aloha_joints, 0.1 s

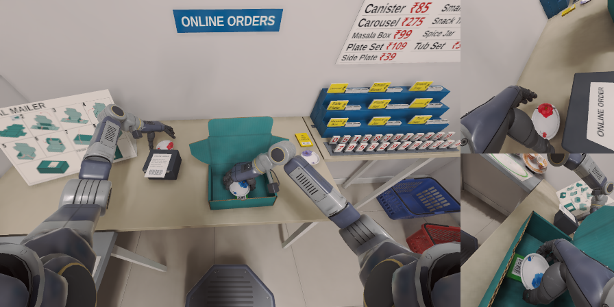R joints 40 41 -73 93 67 -77 -47, 429 -39 880, 0 1 -100, 7 100 1, 79, tips 15 2 124, 21 95 125, 4 96 125, -13 92 122, -27 92 108. L joints 32 62 -35 35 64 -73 -64, 659 319 896, 1 -2 -100, -70 72 -2, 96, tips 15 11 123, 21 -105 125, 4 -105 125, -13 -106 121, -27 -100 104. Torso joints 614. Base. Head 0 50. Camera 111 1 1471, 64 0 -77, 0 -100 0
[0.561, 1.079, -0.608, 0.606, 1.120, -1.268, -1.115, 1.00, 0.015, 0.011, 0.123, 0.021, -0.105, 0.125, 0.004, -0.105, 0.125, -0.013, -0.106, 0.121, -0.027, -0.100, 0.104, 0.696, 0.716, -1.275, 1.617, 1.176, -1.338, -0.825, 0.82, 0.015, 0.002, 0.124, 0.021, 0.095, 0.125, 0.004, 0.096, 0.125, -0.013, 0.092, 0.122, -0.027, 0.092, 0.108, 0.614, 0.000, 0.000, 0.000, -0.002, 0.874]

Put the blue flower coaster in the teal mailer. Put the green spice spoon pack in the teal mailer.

[0.543, 1.065, -0.598, 0.551, 1.122, -1.226, -1.163, 1.00, 0.015, 0.012, 0.124, 0.021, -0.105, 0.125, 0.004, -0.105, 0.125, -0.013, -0.105, 0.121, -0.028, -0.104, 0.102, 0.696, 0.720, -1.272, 1.623, 1.179, -1.343, -0.819, 0.86, 0.015, 0.000, 0.124, 0.021, 0.098, 0.125, 0.004, 0.099, 0.125, -0.013, 0.095, 0.122, -0.027, 0.095, 0.107, 0.614, 0.000, 0.000, 0.000, -0.001, 0.874]
